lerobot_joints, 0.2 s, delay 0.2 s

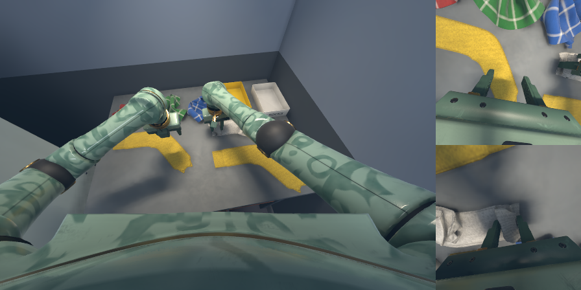R joints 60 -15 -44 30 57 -100 -123, 545 4 815, 0 -4 -100, -17 99 -3, 35. L joints 43 36 -51 114 82 -126 109, 452 188 906, 25 5 -97, 18 -98 0, 60. Torso joints 364. Base. Head 0 60. Camera 123 0 1384, 50 0 -87, 0 -100 0
{"right_j1.pos": 60.1, "right_j2.pos": -15.4, "right_j3.pos": -44.4, "right_j4.pos": 30.2, "right_j5.pos": 57.0, "right_j6.pos": -100.4, "right_j7.pos": -123.4, "right_grip.pos": 32, "left_j1.pos": 42.5, "left_j2.pos": 35.5, "left_j3.pos": -50.6, "left_j4.pos": 114.3, "left_j5.pos": 82.5, "left_j6.pos": -125.6, "left_j7.pos": 109.1, "left_grip.pos": 55, "t1.pos": 364.3, "forward.pos": 0.0, "left.pos": 0.0, "turn_left.pos": 0.0, "pan.pos": 0.0, "tilt.pos": 60.1}

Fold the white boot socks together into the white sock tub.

{"right_j1.pos": 59.0, "right_j2.pos": -14.0, "right_j3.pos": -44.5, "right_j4.pos": 32.1, "right_j5.pos": 56.8, "right_j6.pos": -101.4, "right_j7.pos": -122.6, "right_grip.pos": 20, "left_j1.pos": 42.6, "left_j2.pos": 35.4, "left_j3.pos": -50.6, "left_j4.pos": 114.2, "left_j5.pos": 82.6, "left_j6.pos": -125.7, "left_j7.pos": 109.1, "left_grip.pos": 55, "t1.pos": 364.1, "forward.pos": -0.1, "left.pos": -0.2, "turn_left.pos": 0.0, "pan.pos": -0.1, "tilt.pos": 60.1}
